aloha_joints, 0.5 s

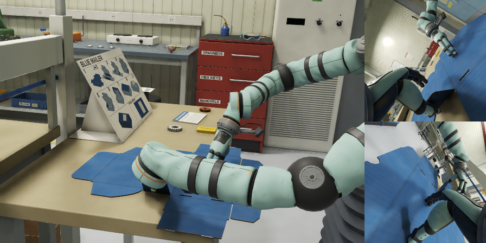R joints 61 45 -67 102 68 -52 12, 497 -51 813, 20 -6 -98, 35 94 2, 78, tips 11 -7 104, 17 85 105, 3 83 105. L joints 53 26 -20 52 123 -76 -69, 622 100 849, 26 -46 -85, -4 87 -48, 53, tips 13 -6 105, 18 -72 105, 4 -72 105. Torso joints 230. Base. Camera 427 947 1255, 15 -94 -29, -98 -17 4
[0.931, 0.449, -0.357, 0.913, 2.141, -1.332, -1.208, 0.66, 0.013, -0.006, 0.105, 0.018, -0.072, 0.105, 0.004, -0.072, 0.105, 1.063, 0.789, -1.176, 1.774, 1.188, -0.910, 0.217, 0.97, 0.011, -0.007, 0.104, 0.017, 0.085, 0.105, 0.003, 0.083, 0.105, 0.230, 0.000, 0.000, 0.000]

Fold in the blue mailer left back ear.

[1.098, 0.380, -0.567, 0.928, 1.900, -1.312, -0.990, 0.49, 0.013, -0.017, 0.105, 0.017, -0.063, 0.105, 0.004, -0.068, 0.105, 1.049, 0.778, -1.184, 1.749, 1.177, -0.890, 0.196, 0.76, 0.013, 0.000, 0.105, 0.018, 0.081, 0.106, 0.003, 0.082, 0.105, 0.230, 0.000, 0.000, 0.000]
